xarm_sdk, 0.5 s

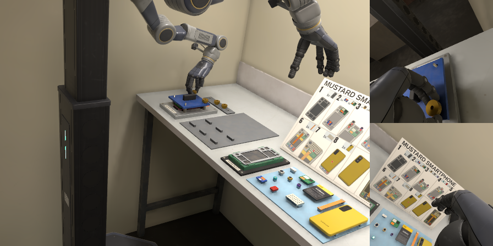R 355 -416 381, 0 0 -100, 100 0 0, 96, tips 15 -12 123, 21 106 124, 4 106 125, -13 107 122, -28 104 102. L 466 265 61, 0 0 -100, 94 34 0, 20, tips 14 -29 124, 24 -64 125, 5 -64 126, -10 -43 56, -22 -42 51. Base. Camera -490 -1119 679, 51 75 -42, 85 -51 10
right.set_servo_cartesian([355.1, -415.9, 380.8, -179.9, 0.0, 90.0])
right.set_gripper_position(850)
right.move_thumb(15.0, -12.0, 123.1)
right.move_index(21.1, 105.6, 124.2)
right.move_middle(4.0, 106.3, 125.3)
right.move_ring(-12.5, 106.7, 121.6)
right.move_little(-28.1, 104.4, 102.2)
left.set_servo_cartesian([465.7, 265.1, 60.8, -179.9, 0.0, 110.0])
left.set_gripper_position(177)
left.move_thumb(13.7, -28.9, 123.8)
left.move_index(23.8, -63.6, 125.1)
left.move_middle(5.3, -64.3, 125.6)
left.move_ring(-10.1, -43.2, 55.5)
left.move_little(-22.2, -42.1, 50.9)
base.move(0.0, 0.0, 0.0)

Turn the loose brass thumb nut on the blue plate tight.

right.set_servo_cartesian([355.3, -415.0, 381.0, -179.9, 0.0, 90.0])
left.set_servo_cartesian([465.0, 265.7, 60.4, -180.0, -0.3, 169.9])
left.set_gripper_position(234)
left.move_thumb(14.7, -25.9, 123.8)
left.move_index(23.8, -67.6, 125.1)
left.move_middle(5.3, -67.2, 125.6)
left.move_ring(-10.2, -43.5, 55.3)
left.move_little(-21.6, -41.7, 50.8)
base.move(0.0, 0.1, 0.0)
